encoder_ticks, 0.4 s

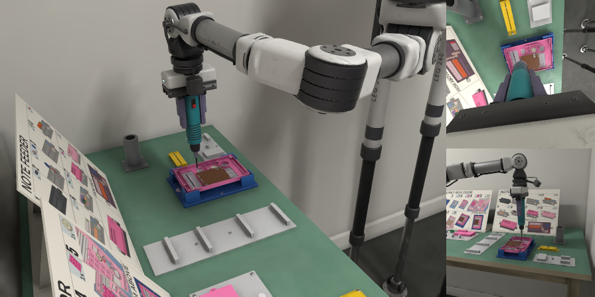R joints -25 95 82 109 82 96 12, 649 -235 178, 0 0 -100, -99 11 0, 35. Torso joints 644. Base. Camera 1020 557 581, -43 -76 -48, -86 51 -5
1765,3130,2984,3284,2987,3135,2184,35,644,0,0,2048

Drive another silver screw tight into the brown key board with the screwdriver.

1765,3128,2987,3285,2990,3132,2184,25,644,0,0,2048
